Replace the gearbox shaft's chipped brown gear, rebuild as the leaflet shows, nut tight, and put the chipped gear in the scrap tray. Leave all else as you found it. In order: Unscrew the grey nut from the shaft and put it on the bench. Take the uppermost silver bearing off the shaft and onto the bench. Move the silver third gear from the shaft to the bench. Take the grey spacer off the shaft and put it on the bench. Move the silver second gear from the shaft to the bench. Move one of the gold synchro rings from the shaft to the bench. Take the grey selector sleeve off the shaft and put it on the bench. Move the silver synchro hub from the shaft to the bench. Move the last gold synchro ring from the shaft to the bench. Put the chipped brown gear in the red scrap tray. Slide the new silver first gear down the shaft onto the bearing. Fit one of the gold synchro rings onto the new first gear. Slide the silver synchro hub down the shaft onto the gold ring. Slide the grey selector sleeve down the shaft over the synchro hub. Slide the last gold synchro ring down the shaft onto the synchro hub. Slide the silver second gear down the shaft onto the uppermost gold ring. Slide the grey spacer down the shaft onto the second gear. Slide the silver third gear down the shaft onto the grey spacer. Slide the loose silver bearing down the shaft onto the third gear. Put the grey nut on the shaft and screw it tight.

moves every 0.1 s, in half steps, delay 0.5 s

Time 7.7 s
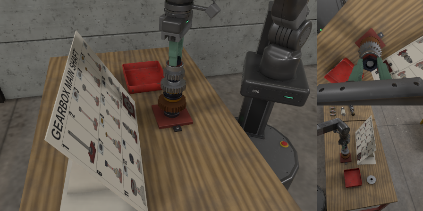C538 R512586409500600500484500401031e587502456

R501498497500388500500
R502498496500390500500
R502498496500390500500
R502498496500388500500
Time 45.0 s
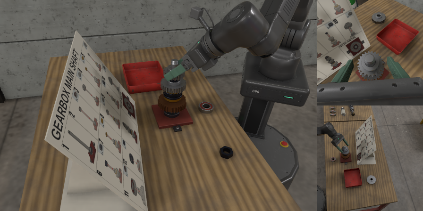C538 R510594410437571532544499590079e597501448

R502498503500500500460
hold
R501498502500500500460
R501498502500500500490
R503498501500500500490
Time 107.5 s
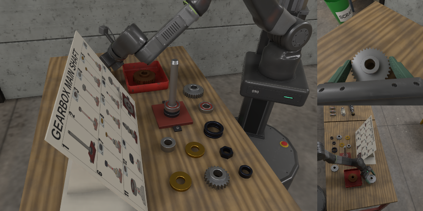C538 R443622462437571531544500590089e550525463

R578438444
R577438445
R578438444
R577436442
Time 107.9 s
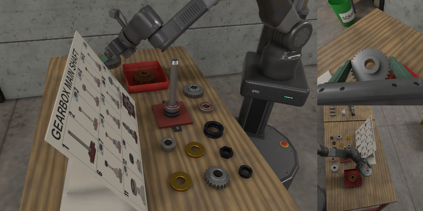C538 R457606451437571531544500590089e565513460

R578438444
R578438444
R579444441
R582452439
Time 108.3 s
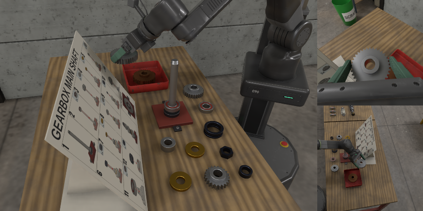C538 R473594438437571531544500590089e579505458

R584468438
R582484439
R568496451
R549500465
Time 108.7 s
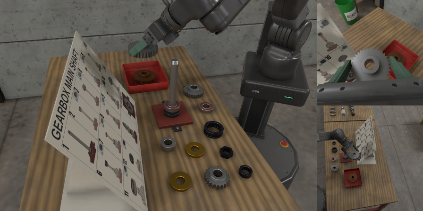C538 R490582426437571531544500590089e592499457

R525498484
R510496496
hold
hold
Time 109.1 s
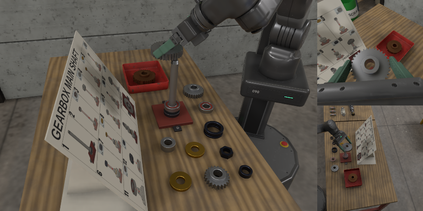C538 R507579413437571531544500590089e600498455

R503508501
R503524501
R503536501
R503546501
R504568502
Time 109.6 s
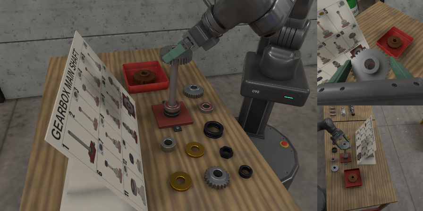C538 R510580411437571531544500590089e601498454

R504582500
R504592500
R506590501
R506580501
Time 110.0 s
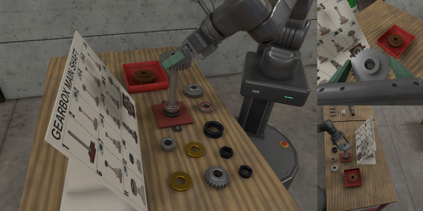C538 R509586411437571531544500590089e598500451

R503564501
R504542502
R504524502500500500518
R503508501
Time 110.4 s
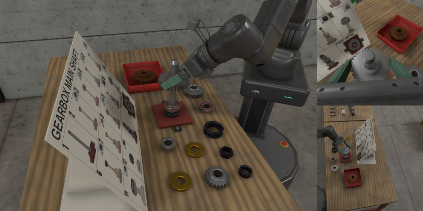C538 R509606411437571531544500590089e592506442

R503500501
hold
hold
hold
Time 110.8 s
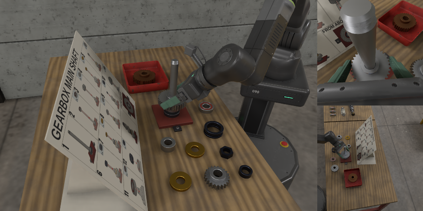C538 R509620411437571531544500590089e588511437

hold
hold
hold
R525494491
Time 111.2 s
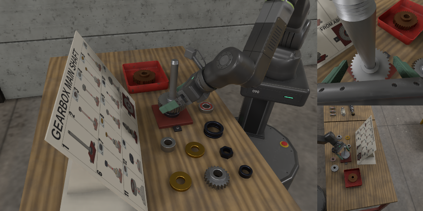C538 R509620411437571531544500590107e588511437

R549488477
R565484457
R565484441500500500465
R540490424
R512496410
R498500402
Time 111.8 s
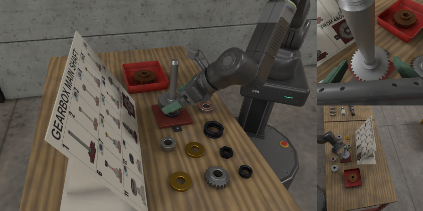C538 R514619408437571531544500590107e591510436

R494498403
R494498403
R494498403
R494498403
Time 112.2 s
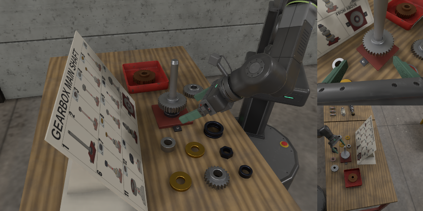C538 R523617391437571531544500590101e597514428

R492498404
R493504405
R496510413
R495518439
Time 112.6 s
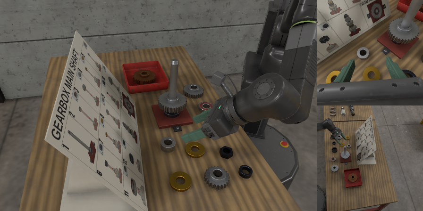C538 R521617369437571532544499590072e596525416

R497524469
R500518488
hold
hold
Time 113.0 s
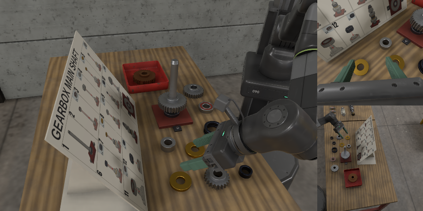C538 R520619348437571532544499590072e596542405

hold
hold
hold
R498498501
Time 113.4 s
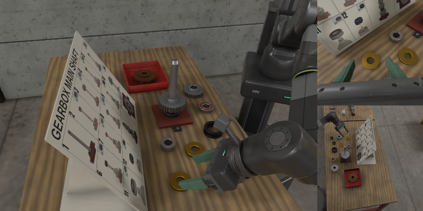C538 R519622344437571531544500590072e595548401

R497498502
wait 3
R493518507
R481536512
R478540514
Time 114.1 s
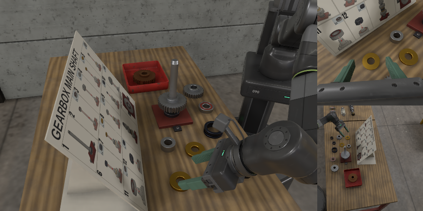C538 R518622344437571531544500590072e595548401

R481532512
R488524507
R493516507
R498506504
R499500503
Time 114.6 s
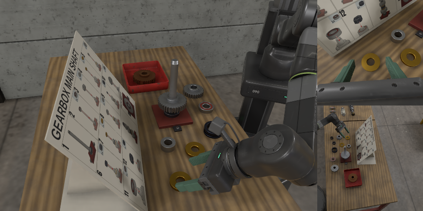C538 R516628345437571531544500590072e592551401

R501498502498500501460
R501498502498500501460
R501498502500500500460
R501498502500500500460
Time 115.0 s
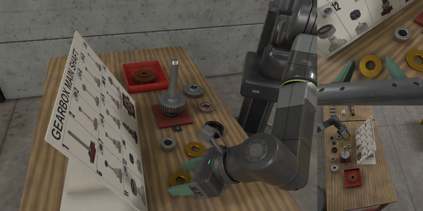C538 R513633347437571531544500590072e591553401

R501498502500500500490
R501498502500500500490
R501498502500500500490
hold
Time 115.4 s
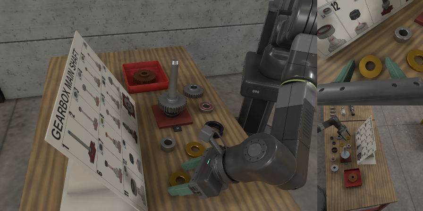C538 R513633347436571531544500590053e591552401

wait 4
R501472502
R501442506
R500418519
R499410536
R497412556
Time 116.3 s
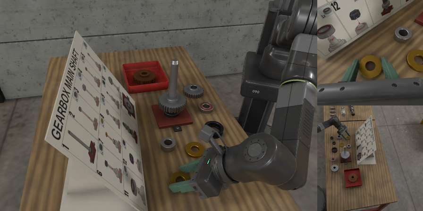C538 R513633347437571531544500590052e591552401

R497422570
R495428576
R496430578
R496430578
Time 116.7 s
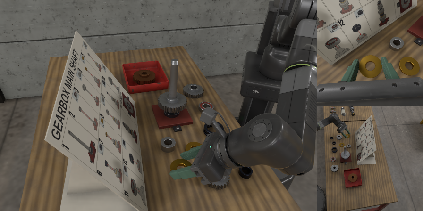C538 R513618351437571531544500590052e592541406

R496428578
R496428578
R496430580
R495438583
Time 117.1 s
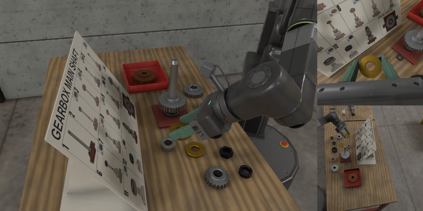C538 R512602367436571531544500590052e594523420

R496450588
R496470592
R495488595
R495500576
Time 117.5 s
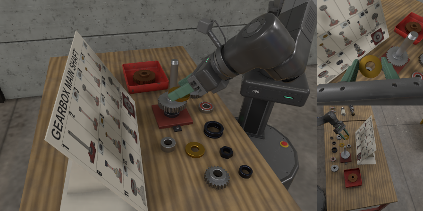C538 R511586384436571531544500590052e597509435

R499502552
R500502526
hold
R503498501
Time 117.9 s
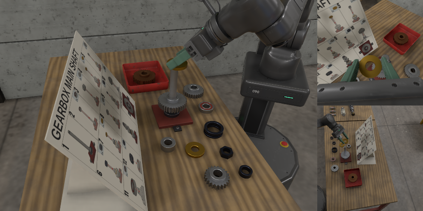C538 R510580404437571531544500590052e600500449

hold
hold
hold
R501510502
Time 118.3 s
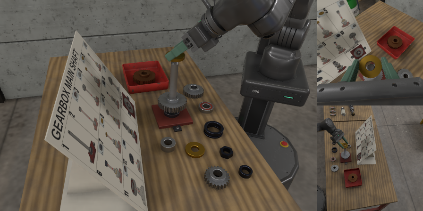C538 R509580411437571531544500590052e600498453

R501522502
R501532502
R504538502
R503556501
R503572501
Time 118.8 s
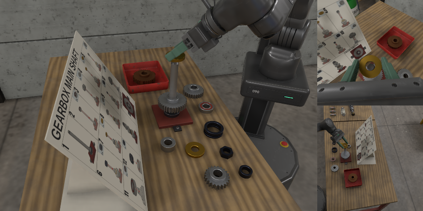C538 R509581410437571531544500590052e600498453

R503582501
R501580502
R501568502
R503554501
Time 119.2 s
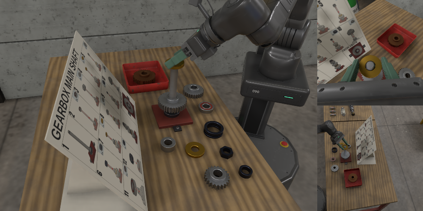C538 R509589411436571531544500590052e598501450

R503534501
R501520502500500500520
R503508501
hold
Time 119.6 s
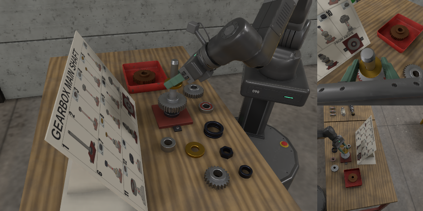C538 R509607411437571531544500590052e592506443

hold
hold
hold
hold
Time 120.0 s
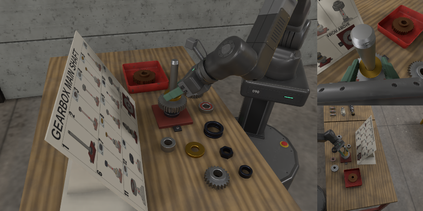C538 R509614411437571531544500590052e590509440

hold
R525492491
R547488473
R546490445
R530500423500500500488
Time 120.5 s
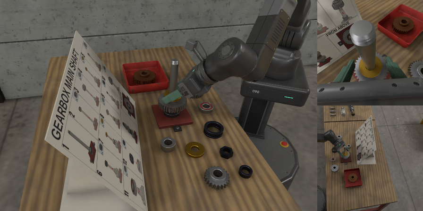C538 R509614410437571531544500590072e590509440

R506514411
R485522408
R475524407
R477524413
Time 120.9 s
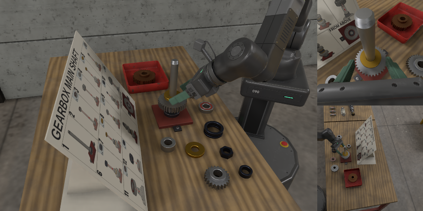C538 R516612404437571531544500590072e594508437

R483526435
R490524461
R497514483
R500502496
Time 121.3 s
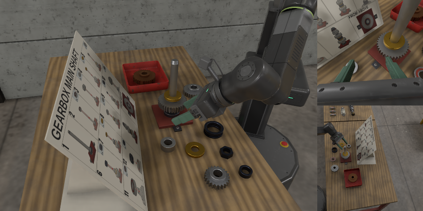C538 R514617383437571532544499590060e592519424

hold
hold
R491518508
R481536512
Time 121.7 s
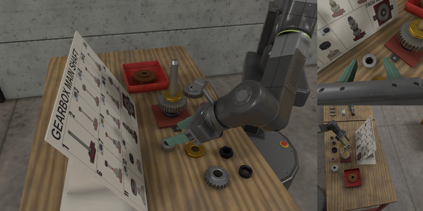C538 R511622373437571531544500590060e590528417

R477540512
R480532510
R486526508
R492516505
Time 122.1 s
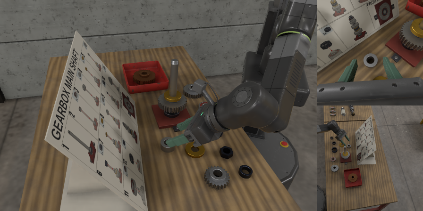C538 R511623374437571531544500590060e589529417

R498506504
hold
hold
R501498502500500500460
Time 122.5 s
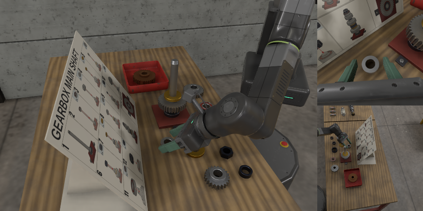C538 R506631376437571531544500590060e585533415

R501498502500500500460
R501498502500500500460
hold
R502498499500500500460
R502498499500500500490
R501498502498500501490
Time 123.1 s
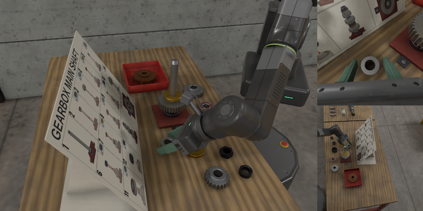C538 R506632376437571531544500590060e585534415

R502498503498500501490
hold
hold
hold
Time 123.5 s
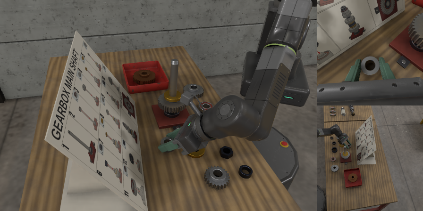C538 R506632376437571531544500590041e585534415

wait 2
R501468502
R502436503
R502408511
R504398521
R505394530
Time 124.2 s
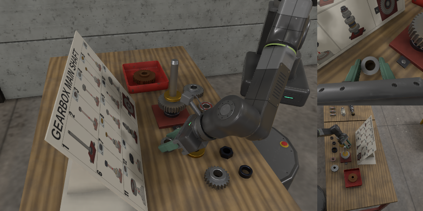C538 R506632376437571531544500590041e585533415

R505396539
R506398543
R504398545
R506402551
